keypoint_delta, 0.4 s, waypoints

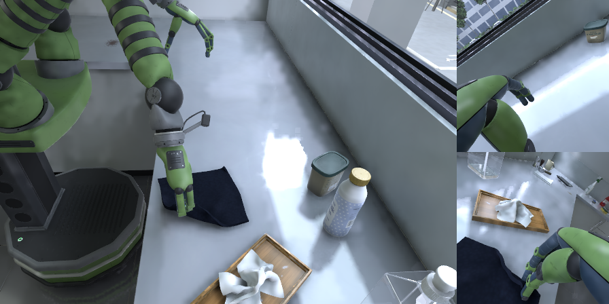R -75 529 435, -1 100 2, 25 2 -97, 4, tips 14 26 147, 23 45 144, 6 46 144. L -118 365 942, 0 100 0, -100 0 -9, 118, tips 15 27 141, 23 -110 144, 6 -110 144. Camera 587, 4 64 77, 100 -6 0

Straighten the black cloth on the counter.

R501529456505499496495499503t502513500i498492497m500496498 L500500500
